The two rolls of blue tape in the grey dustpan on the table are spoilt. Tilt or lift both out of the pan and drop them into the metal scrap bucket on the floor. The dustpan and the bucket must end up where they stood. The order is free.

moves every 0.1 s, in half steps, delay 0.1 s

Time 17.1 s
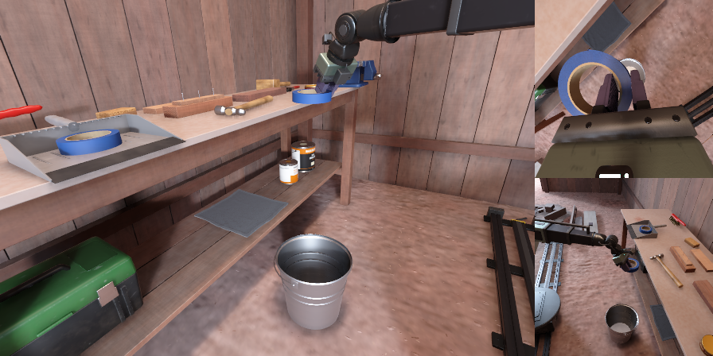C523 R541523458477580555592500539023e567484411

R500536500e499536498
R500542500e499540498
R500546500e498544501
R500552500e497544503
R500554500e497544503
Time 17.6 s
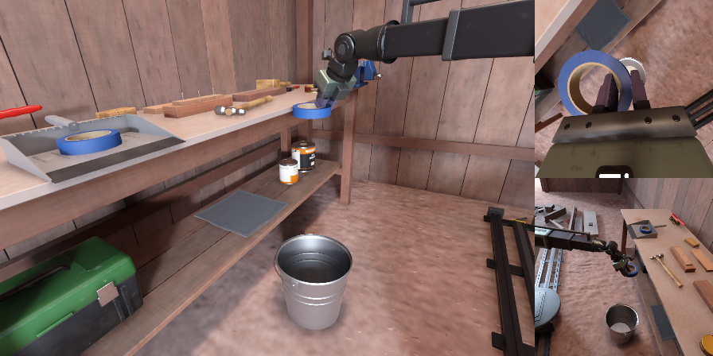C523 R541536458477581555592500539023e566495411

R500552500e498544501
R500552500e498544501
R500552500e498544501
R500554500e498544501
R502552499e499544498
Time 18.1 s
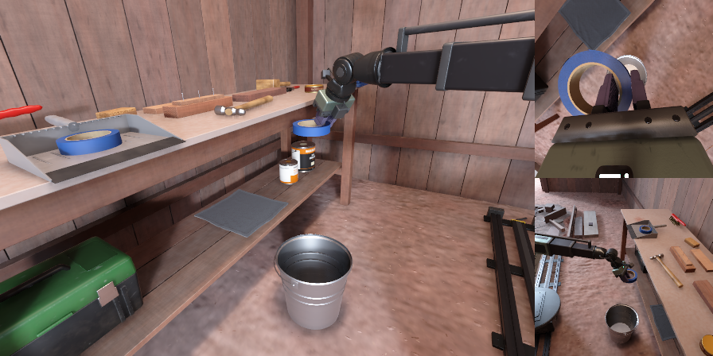C523 R541548458477581554592500539023e566508411

R500552500e499544498
R500552500e499544498
R500552500e499544498
R500552500e499544498
R500552500e499544498
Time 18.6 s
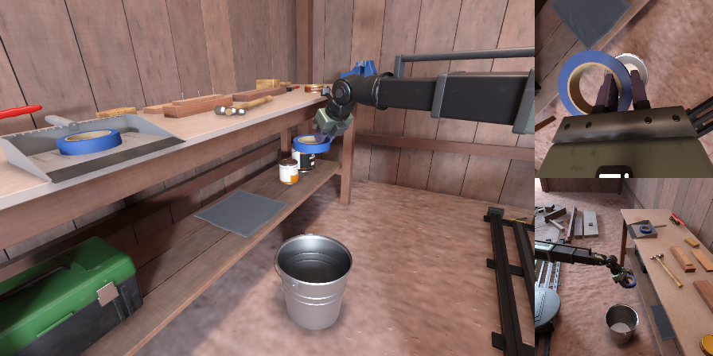C523 R541561458477581554592500539023e566520411

R500554500e499544498
R500550500e499544498
R500552500e499544498
R502552499e499544498
R500554500e499544498
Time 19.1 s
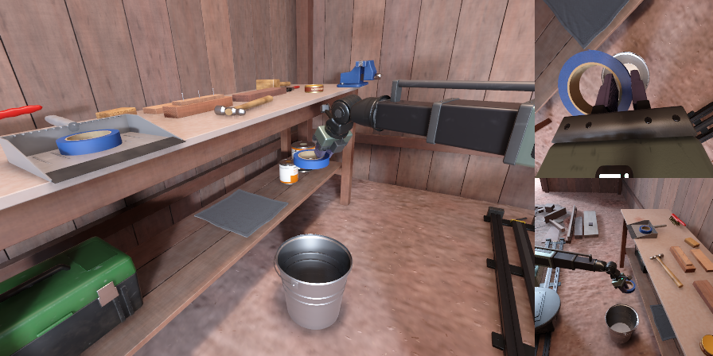C523 R541572458477581554592500539023e566533411

R500554500e498544501
R500550500e499544498
R500550500e500544497
R500550500e499544498
R500554500e497544500
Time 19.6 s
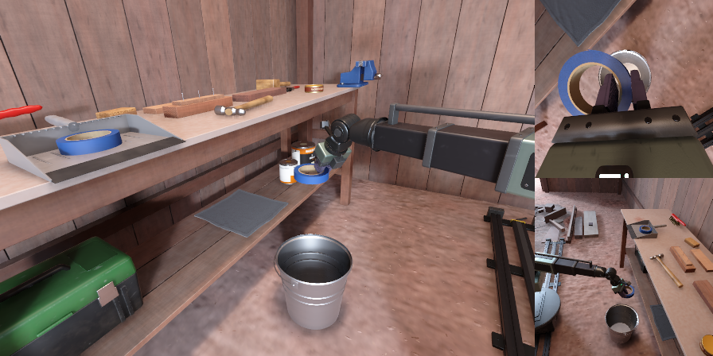C523 R541585458477581554592500539023e566545411

R500552500e499544498
R500550500e499544498
R502552499e499544498
R502552499e499544498
R500550500e499544498
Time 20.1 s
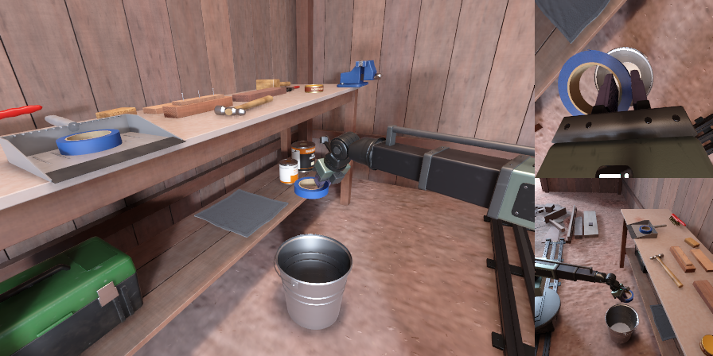C523 R541597458477581554592500539023e566558411

R500552500e497544500
R500552500e497544500
R500552500e497544500
R500550500e499544498
R500548500e499544498
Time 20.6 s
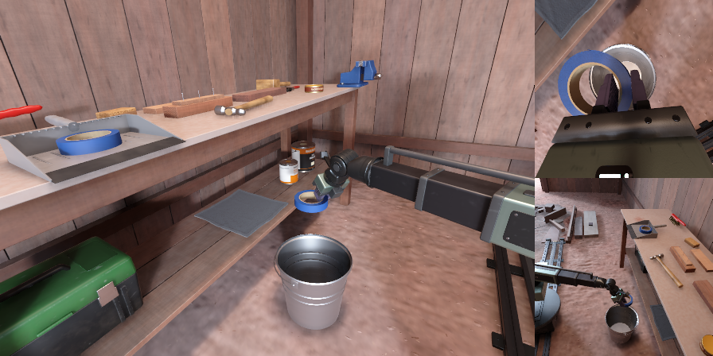C523 R541610458477581554592500539023e566570411

R500544500e500544497
R500538500e500542494
R500530500e499532496
R500520500e500522497
R500512500e499514498
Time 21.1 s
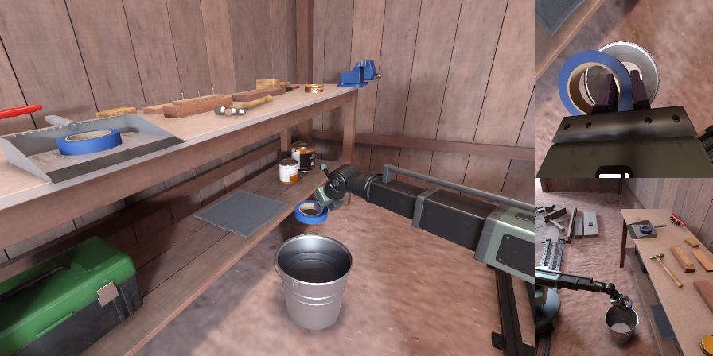C523 R541619458477580555592500539023e567580411

Re499506498
hold
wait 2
R500506500e499506498
R500518500e499518498
R500532500e499532498
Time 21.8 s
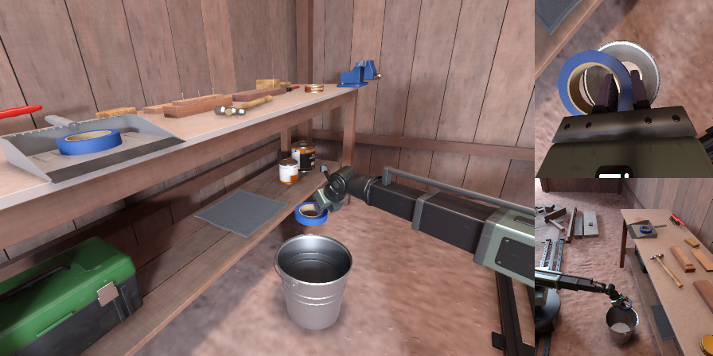C523 R541620458477580555592500539023e567582411

R500546500e498540501
R500556500e495544504
R500554500e497544503
R500554500e498544501
R500552500e499544498
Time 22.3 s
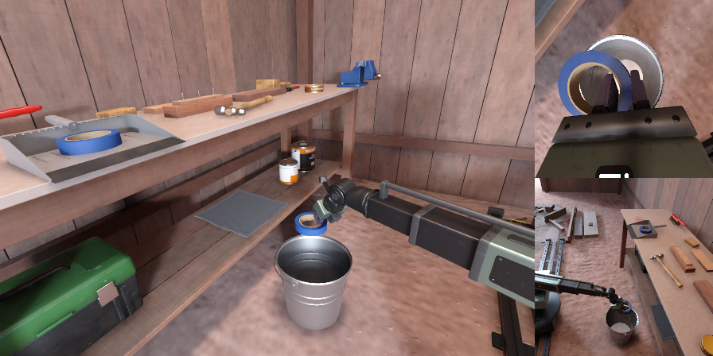C523 R541632458477581554592500539023e566594411

R500552500e499544498
R502548499e500544497
R502536499e502542493
R500520500e500524494
hold
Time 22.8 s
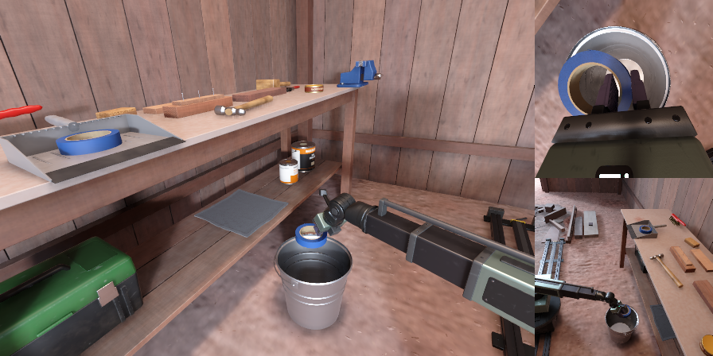C523 R541644458477580555592500539023e567605411

hold
hold
hold
R500500500500500500529
hold
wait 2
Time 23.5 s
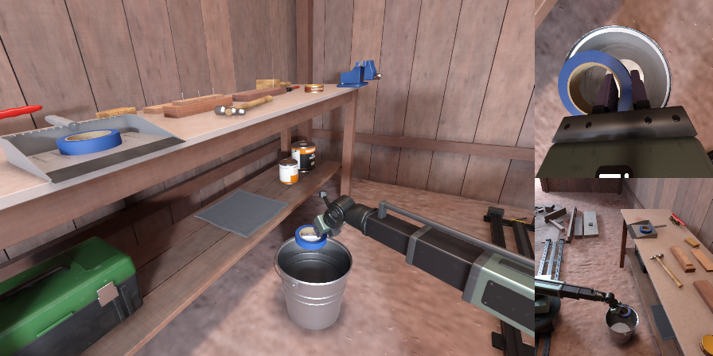C523 R541644458477580555592500539029e567605411

hold
hold
hold
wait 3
R500498500
R500492500
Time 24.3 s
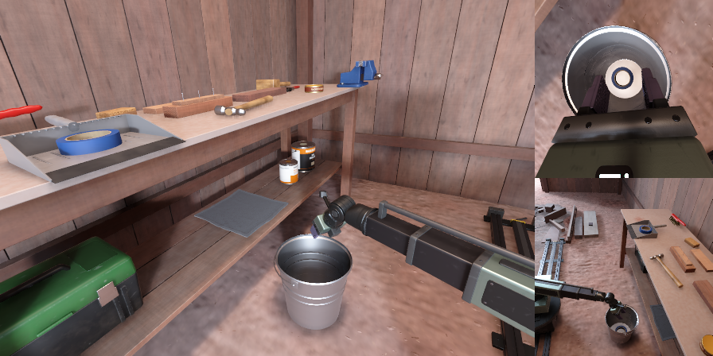C523 R541644458477580555592500539052e567604411

R500484500e499484498
R500474500e499474498
R500464500e499464498
R500456500e500458497
R500448500e500456494
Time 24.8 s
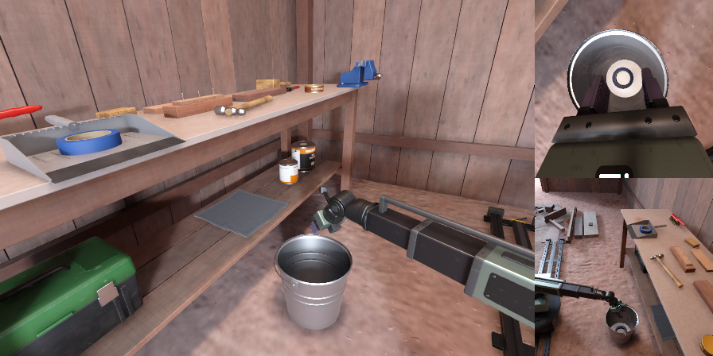C523 R541637458477580555592500539052e567597411

R500440500e503456492
R500446500e500456494
R500448500e500456497
R500448500e499456498
R500446500e500456497
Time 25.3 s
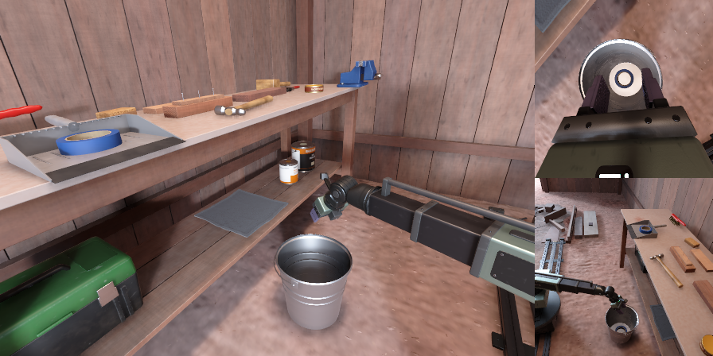C523 R541624458476579557592500539052e567584410

R500446500e500456497
R500446500e500456497
R500448500e499456498
R500448500e499456498
R500448500e499456498
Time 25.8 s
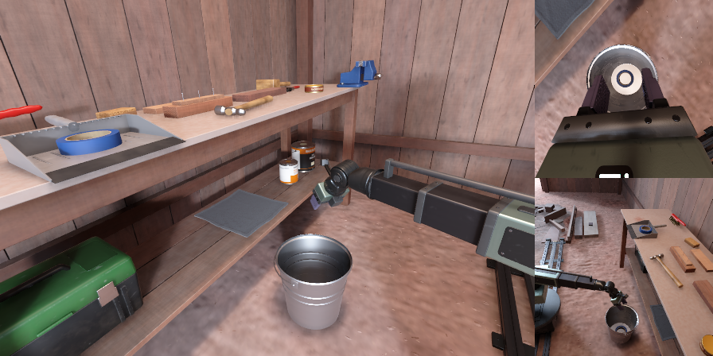C523 R541611458476579557592500539052e567572410

R500446500e500456497
R500448500e500456497
R500448500e500456497
R500448500e500456497
R500446500e500456497
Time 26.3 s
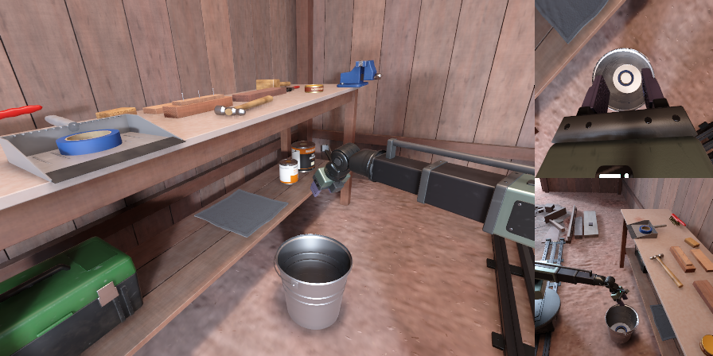C523 R541599458476579557592500539052e567559410

R500448500e500456497
R500448500e500456500
R500450500e500456500
R500456500e497456503
R500466500e498464504
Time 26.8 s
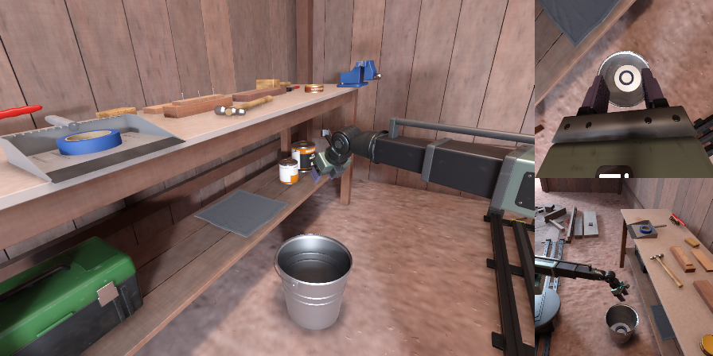C523 R541586458476579556592500539052e567547410

R500480500e498478501
R500492500
hold
hold
hold
R500496500
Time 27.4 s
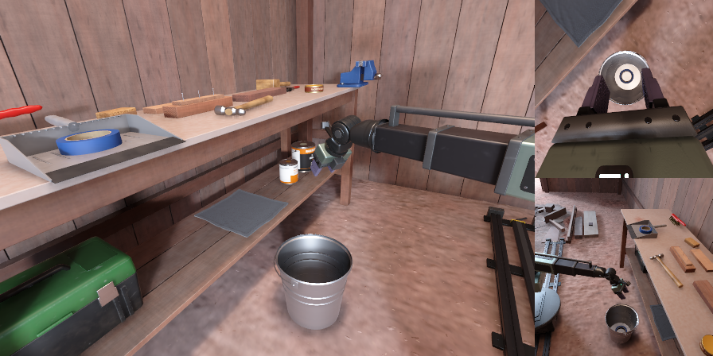C523 R541583458477580555592500539052e567544410

R500488500e500490500
R500478500e500480500
R500470500e500470500
R500460500e499462498
R500452500e500458497
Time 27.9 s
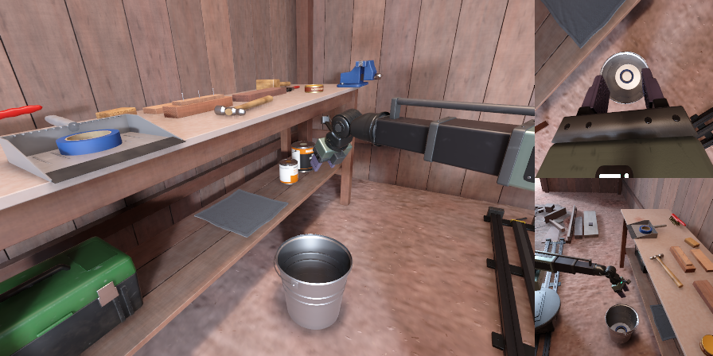C523 R541576458477580555592500539052e567537410

R500444500e500456494
R500444500e502456493
R500444500e502456496
R500448500e500456497
R500446500e500456497
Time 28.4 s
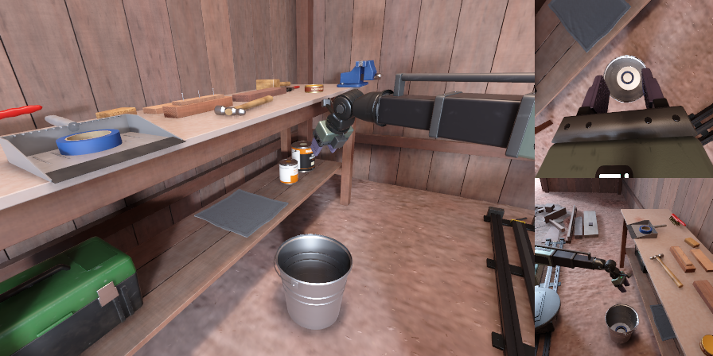C523 R541563458476579557592500539052e567524410

R500446500e500456497
R500446500e499456498
R500448500e500456500
R500448500e500456500
R501448502e500456500
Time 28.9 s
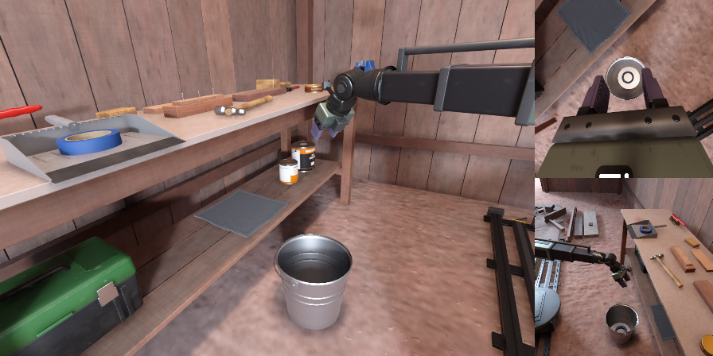C523 R541549458476579557592500539052e567512410

R501448502e500456500
R500446500e500456497
R500448500e499456498
R500448500e499456498
R500446500e500456497
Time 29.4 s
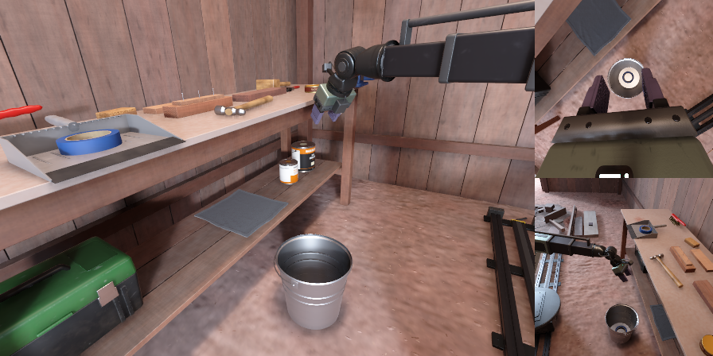C523 R541538458476579557592500539052e567499410

R500446500e500456497
R500448500e499456498
R500450500e499456498
R500454500e498456501
R500462500e497458503
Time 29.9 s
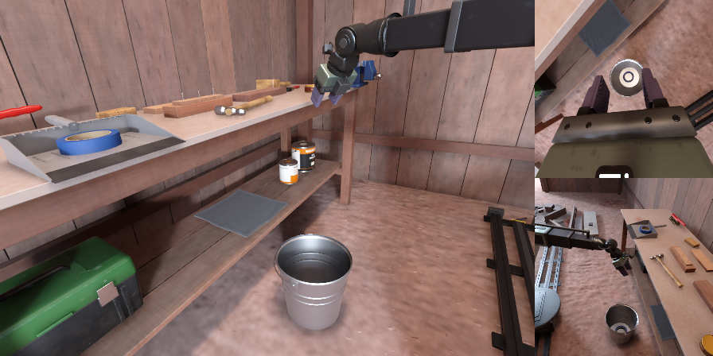C523 R541524458477580556592500539052e567487410

R500472500e497470503
R500486500e500486500
hold
hold
R484500482501498502500
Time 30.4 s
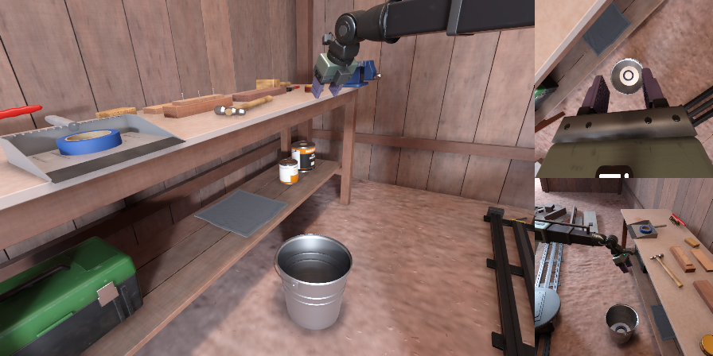C523 R541522458477580555592500539052e567483410

R467498459501492502500
R451498437503488500500
R438498419503484500500
R430498413501482502500
R428498414501482502500
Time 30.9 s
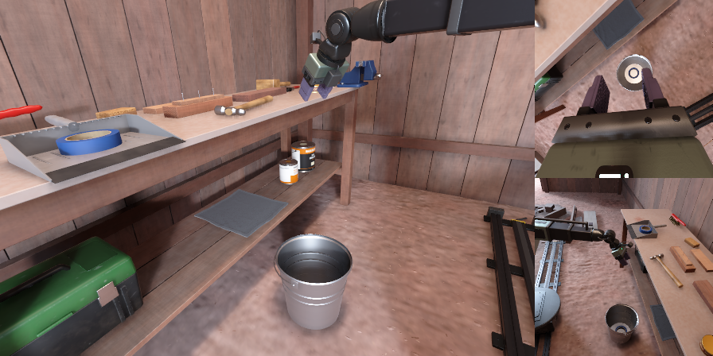C523 R527521440470579554587500549052e558483395

R425498417501480502500
R422498416501480502500
R422498419501480502500
R421498421501480502500
R418498423500482503500
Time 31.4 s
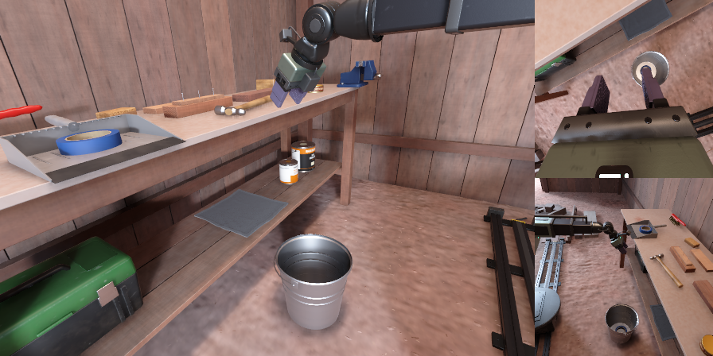C523 R504521415459577548576500565052e545483378

R413498427500482503500
R410498430501482502500
R408498434501482502500
R405498437500482503500
R403498443500484503500
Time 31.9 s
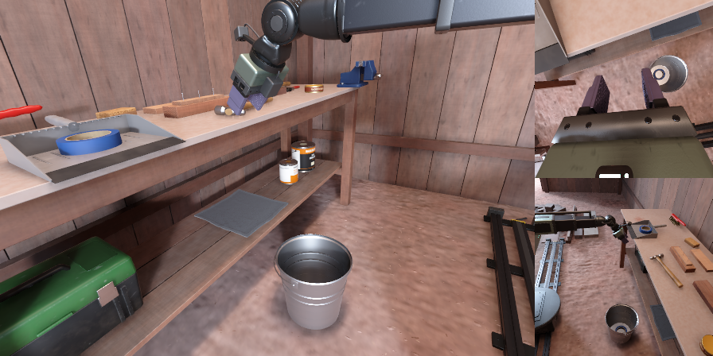C523 R481520398451576542565500576052e527483366

R399498450500486503500
R397498457501486502500
R393498465501488502500
R391496475500490503500
R390498486500492503500
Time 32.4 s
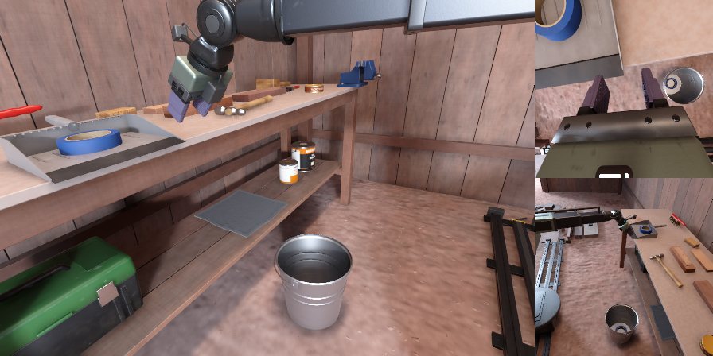C523 R450519387445575537556500583052e502483360

R390498498501494502500
R390498511
R392498522501498502500
R398498535
R405498543
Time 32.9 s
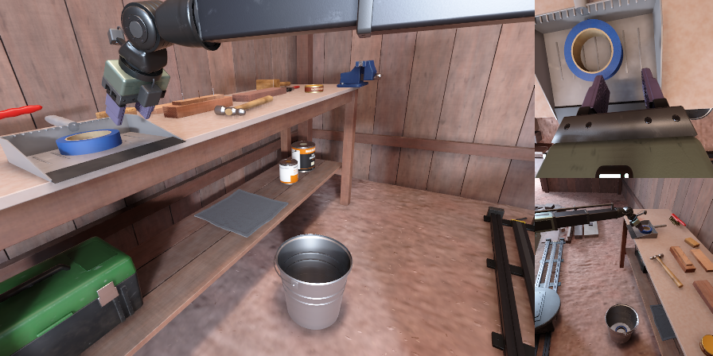C523 R423519391444575536554500584052e474483365

R425498541501502502500
R447498533
R473498518
hold
hold
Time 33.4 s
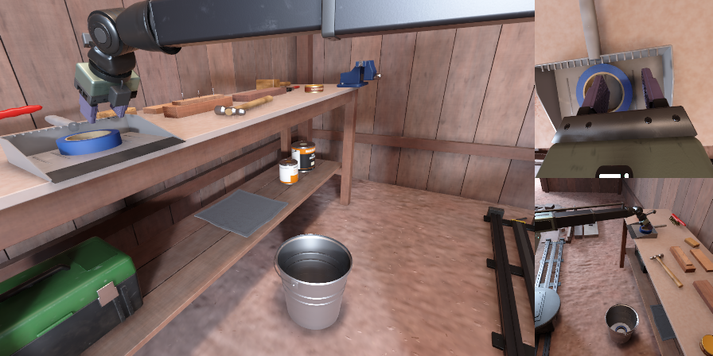C523 R410519398444574537554499584052e461483372

hold
R501502502
R500510500e500510500
R500526500e500526500
R500540500e500538500
R500544500e500542500
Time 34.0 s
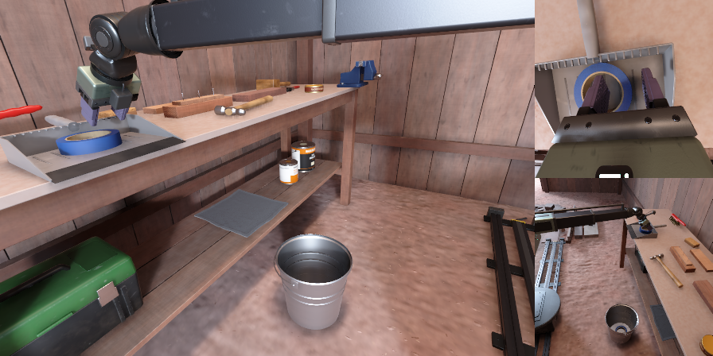C523 R410523398444574537554499584052e461488372

R500534500e500534500
R500518500e500516500
hold
R500498500
hold
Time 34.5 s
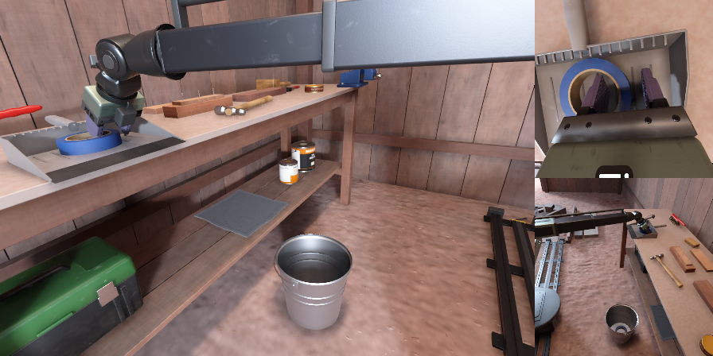C523 R410529398444574537554499584052e461493372

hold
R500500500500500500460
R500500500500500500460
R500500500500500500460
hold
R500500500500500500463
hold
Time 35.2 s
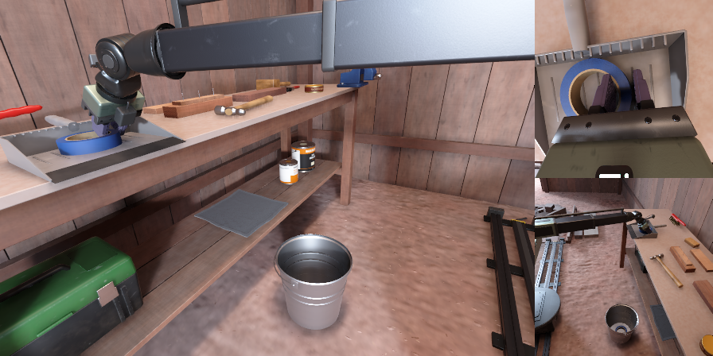C523 R410529398444574537554499584021e461493371

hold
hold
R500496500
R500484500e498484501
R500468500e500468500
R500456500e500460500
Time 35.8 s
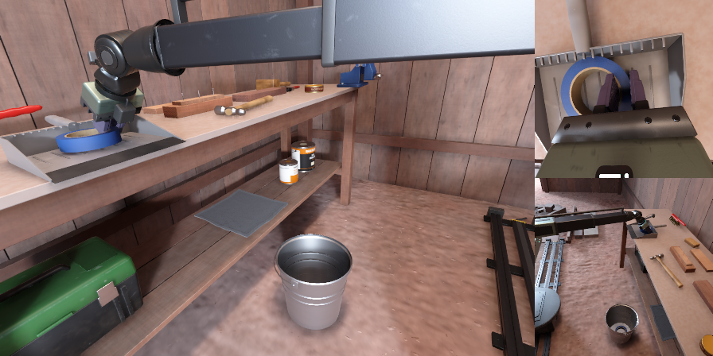C523 R410524398444574537554499584022e461489371

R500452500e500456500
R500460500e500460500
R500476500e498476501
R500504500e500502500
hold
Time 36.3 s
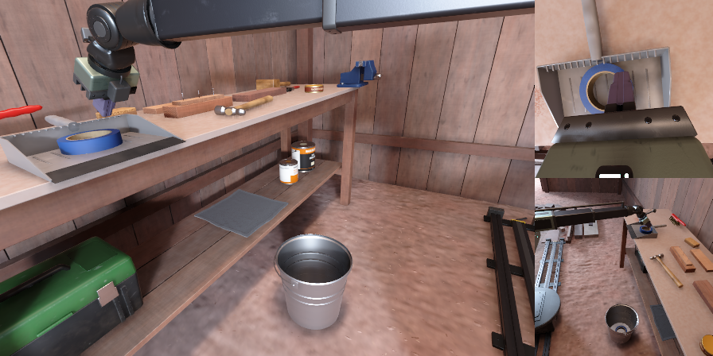C523 R410518398444574537554499584000e461481372

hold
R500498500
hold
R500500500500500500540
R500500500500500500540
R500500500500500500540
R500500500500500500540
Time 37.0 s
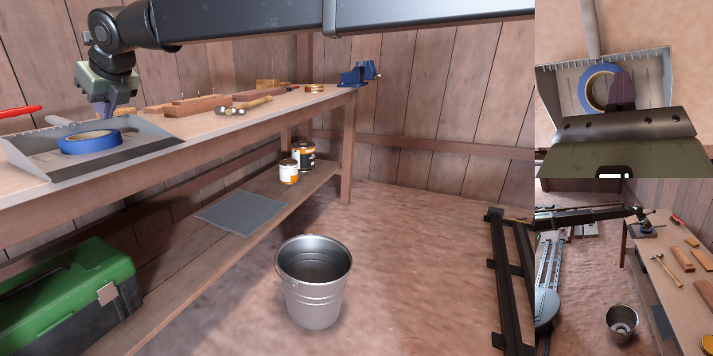C523 R410518398444574537554499584000e461482371

R500500500500500500540
R500500500500500500536
hold
hold
hold
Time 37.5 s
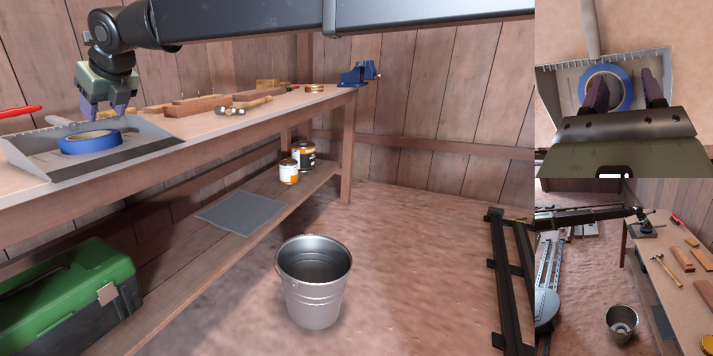C523 R410518398444574537554499584052e461482371

hold
R500502500
R500514500e500514500
R500530500e500530500
R500542500e498540501
R500544500e500544500
R500534500e500534500
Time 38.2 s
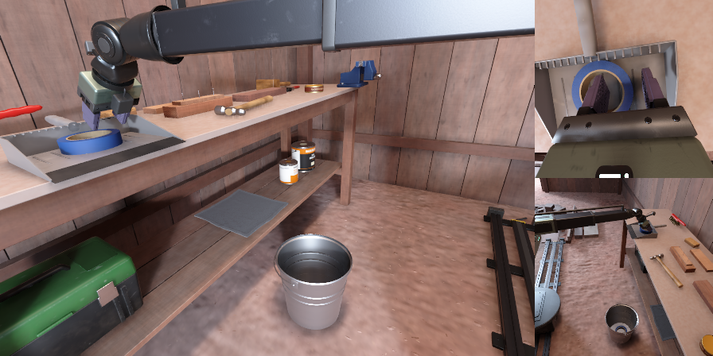C523 R410525398444574537554499584052e461490371

R500516500e500516500
hold
hold
R500500500500500500460
R500500500500500500460
R500500500500500500460
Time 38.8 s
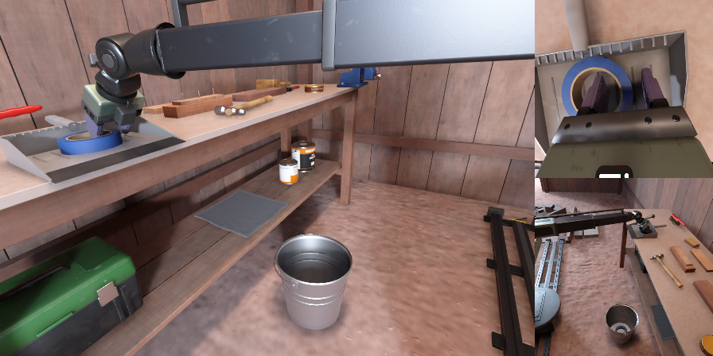C523 R410528398444574537554499584052e461492371

hold
R500500500500500500460
hold
hold
hold
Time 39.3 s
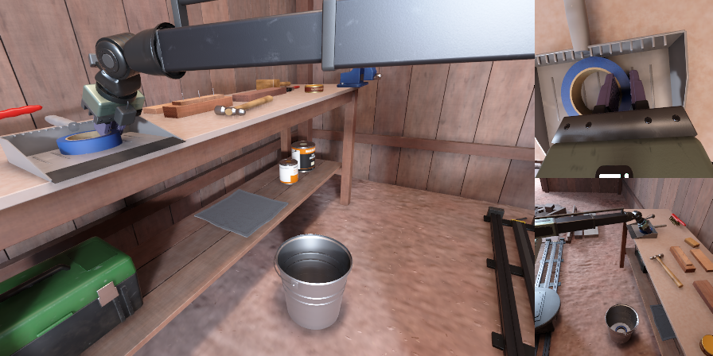C523 R410528398444574537554499584020e461492371

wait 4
R500496500
R500484500e500484500
R500466500e500468500
R500454500e502458499
R500452500e502454499
R500462500e500462500
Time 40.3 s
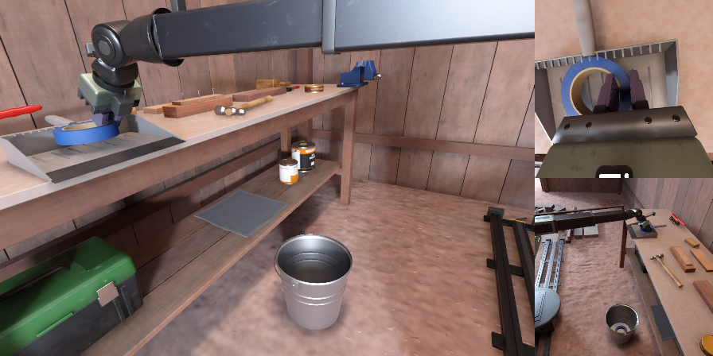C523 R410521398444574537554499584020e461484371

R500478500e500478500
hold
hold
R503500497
R521500487
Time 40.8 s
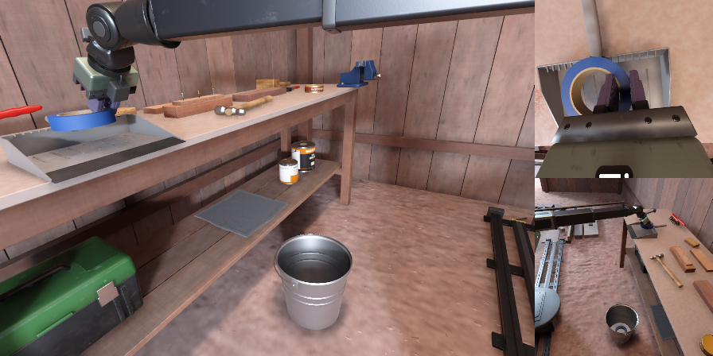C523 R410517398444574537554499584020e461481371

R540500476
R565500462500498500500
R585500455
R597500456
R600500463
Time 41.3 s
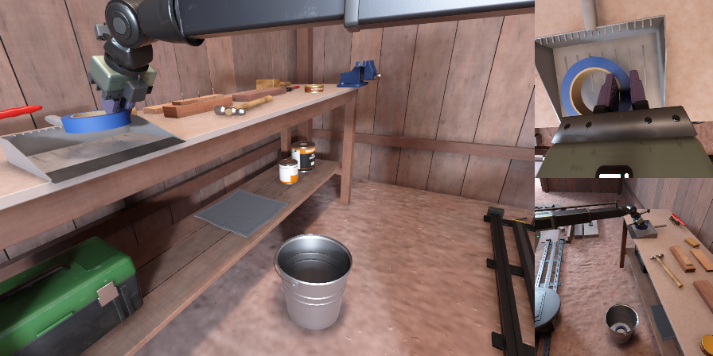C523 R427517389443574537554499584020e481481362

R602500475
R603500485500502500500
R605502496499504498500
R606502506499506498500
R605500517500508500500
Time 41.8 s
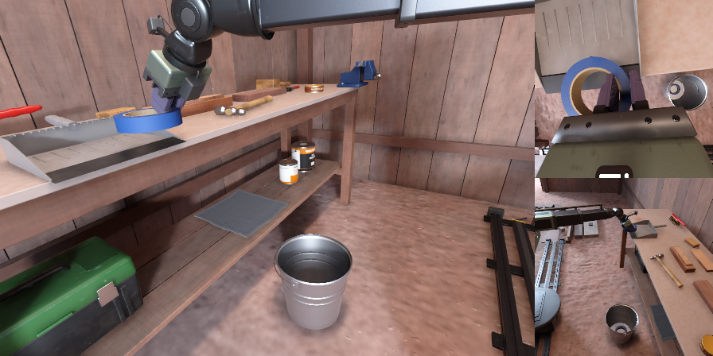C523 R458517385444574538556499583020e509481357

R602500526500510500500
R601502537499512498500
R597504545497514497500
R594504551497516497500
R591504556497516497500
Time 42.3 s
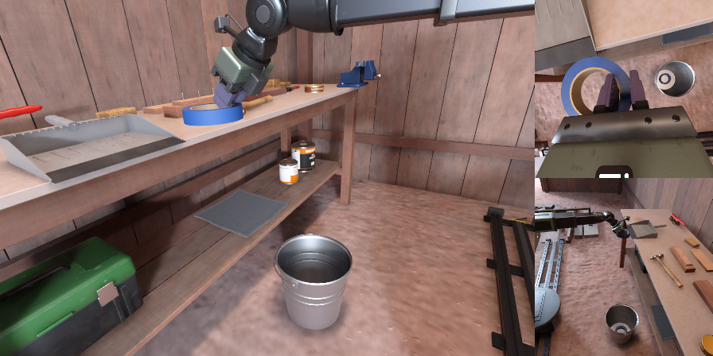C523 R483517394449575543564500577020e532481363

R588504564497516497500
R584504570497518497500
R581504572497518497500
R578504575497518497500
R575504578497520497500
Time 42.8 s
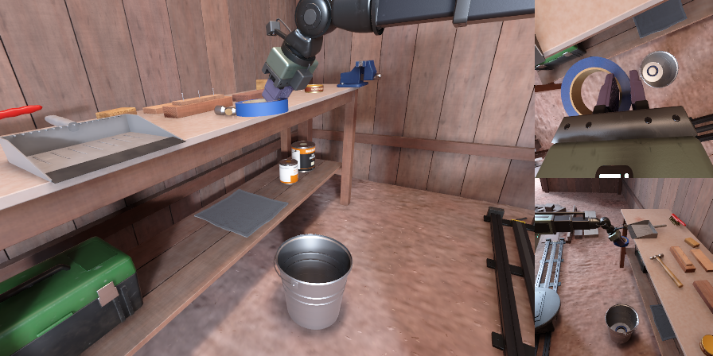C523 R509518414459577548576500565020e549481375

R572504580497520497500
R571504584497520497500
R567504587496520498500
R566502588497518500500
R563502588499518498500
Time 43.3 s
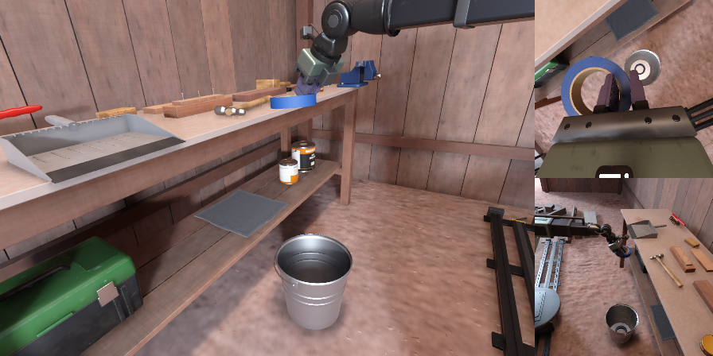C523 R526519434468579552586501552020e560481393

R562502589499518498500
R558500588500518500500
R546500574500514500500
R533500553500510500500
R518500530
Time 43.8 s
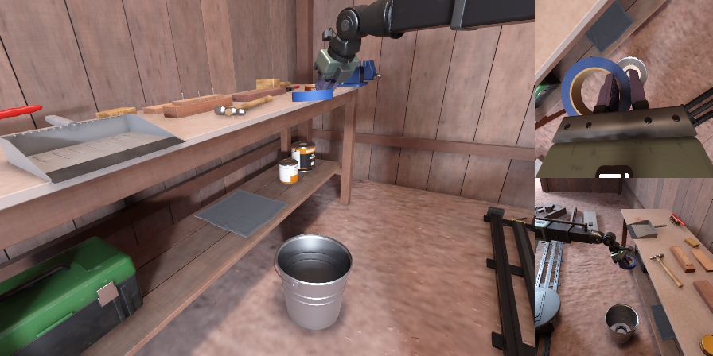C523 R541520456476580555592501539020e568481409

hold
hold
hold
hold
R500504500
R500510500
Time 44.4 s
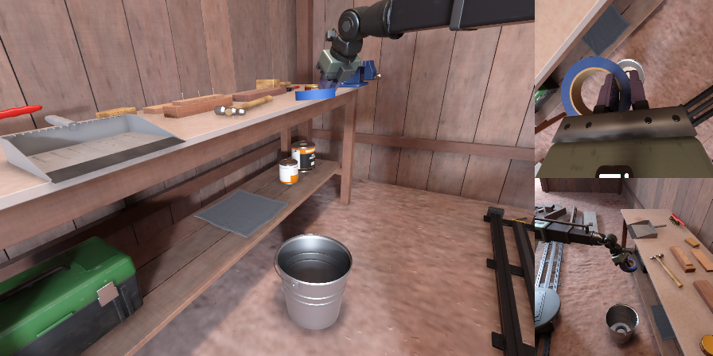C523 R543520458477580556593501538020e568481410

R500516500e497516500
R500522500e497522500
R500528500e497530500
R500536500e497536500
R500542500e497540500
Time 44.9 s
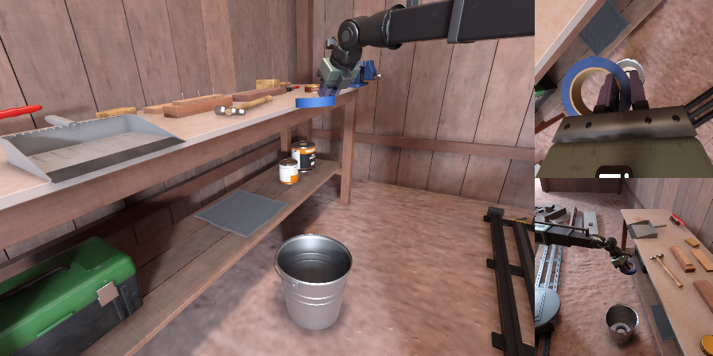C523 R543528458477580556593501537020e568488410

R500546500e496542501
R500552500e495544504
R500554500e495544504
R500556500e495544504
R500554500e497544503
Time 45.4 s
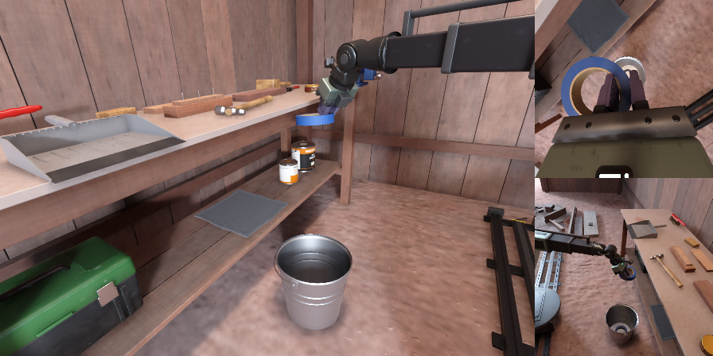C523 R543540458477581555593501537020e568500411

R500552500e497544500
R500552500e497544500
R500552500e497544500
R500552500e497544500
R500552500e497544500
